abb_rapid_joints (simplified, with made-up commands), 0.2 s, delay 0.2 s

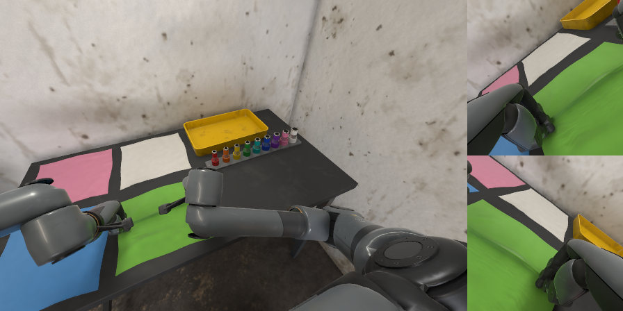R joints 26 34 -52 130 9 -96 69, 471 -41 817, 1 5 -100, 100 0 1, 0, tips 13 48 118, 23 42 122, 6 61 122, -13 48 119. L joints 72 83 -81 130 -130 59 -100, 465 159 818, 1 -4 -100, -100 -2 -1, 0, tips 12 -46 119, 23 -42 122, 6 -60 122, -13 -48 121. Torso joints 550. Base. Camera 127 -32 1311, 68 -28 -68, -38 -92 0
T_ROB_R: MoveAbsJ [26.2,34.4,-52.3,130.1,9.1,-95.9,68.6], v10, fine, tool0;
T_ROB_R: g_MoveTo 0.0;
T_ROB_R: Set_thumb [12.5,47.6,117.9];
T_ROB_R: Set_index [23.1,42.3,121.8];
T_ROB_R: Set_middle [5.6,61.3,121.6];
T_ROB_R: Set_ring [-12.7,47.8,118.9];
T_ROB_L: MoveAbsJ [72.0,83.0,-80.8,130.0,-130.2,59.3,-99.8], v10, fine, tool0;
T_ROB_L: g_MoveTo 0.0;
T_ROB_L: Set_thumb [12.3,-46.2,118.5];
T_ROB_L: Set_index [23.1,-42.2,121.9];
T_ROB_L: Set_middle [5.6,-60.3,122.2];
T_ROB_L: Set_ring [-12.7,-48.0,120.9];
Set_torso [550.1];
Set_base [0.0,0.0,0.0];

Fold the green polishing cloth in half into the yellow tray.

T_ROB_R: MoveAbsJ [27.5,33.7,-50.9,131.3,10.6,-98.4,68.1], v60, fine, tool0;
T_ROB_R: Set_thumb [20.2,62.6,109.8];
T_ROB_R: Set_index [22.3,28.6,114.2];
T_ROB_R: Set_middle [5.6,59.9,121.3];
T_ROB_R: Set_ring [-12.3,47.9,118.7];
T_ROB_L: MoveAbsJ [73.5,84.4,-79.6,130.6,-127.2,59.9,-101.4], v60, fine, tool0;
T_ROB_L: Set_thumb [20.3,-65.3,109.5];
T_ROB_L: Set_index [22.4,-28.1,114.2];
T_ROB_L: Set_middle [5.6,-56.3,120.8];
T_ROB_L: Set_ring [-12.8,-47.9,120.9];
